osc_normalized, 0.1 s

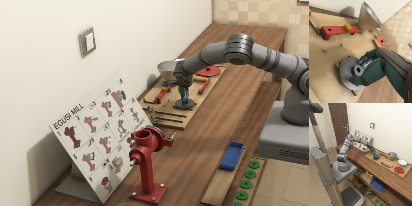R 552 -102 41, 0 -1 -100, 26 -97 1, 40, tips 13 14 104, 18 66 105, 4 68 105. Base. Camera -59 1409 909, 39 -79 -47, -91 -41 -8

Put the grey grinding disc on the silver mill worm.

[0.000, 0.000, 0.000, 0.000, 0.000, 0.000, -0.08, 0.000, 0.000, 0.000, 0.000, 0.000, 0.000, 0.000, 0.000, 0.000, 0.000, 0.000, 0.000]
